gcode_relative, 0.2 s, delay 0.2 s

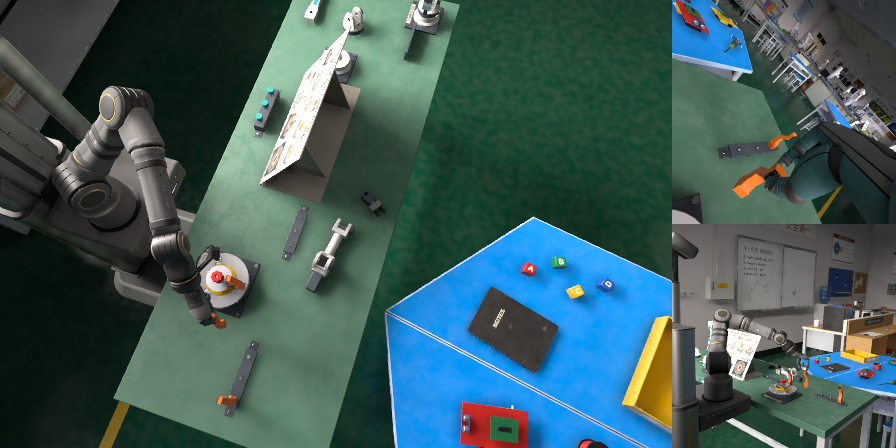R 462 -195 155, 8 -11 -99, 56 -82 14, 2, tips 13 28 104, 13 49 105, 5 37 55. Base. Camera 786 -222 1212, -10 30 -95, 95 30 0

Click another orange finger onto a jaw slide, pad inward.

G91 G1 X-11.9 Y10.5 Z3.9 A-0.3 B0.1 C-8.2 S0.5
